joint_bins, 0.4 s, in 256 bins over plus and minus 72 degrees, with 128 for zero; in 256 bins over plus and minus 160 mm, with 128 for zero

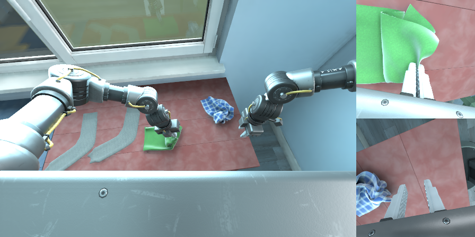R joints 88 44 -124 121 -59 -19 72, 389 -301 923, 0 0 -100, -100 0 0, 32. L joints 69 14 -112 98 -47 -20 -15, 405 21 845, 0 -30 -95, -1 -95 30, 2. Torso joints 872. Base. Head 0 61. Camera 115 0 1549, 48 0 -88, 0 -100 0

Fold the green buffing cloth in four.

128 128 128 128 128 128 128 73 126 96 126 97 108 134 140 3 128 128 128 128 128 128
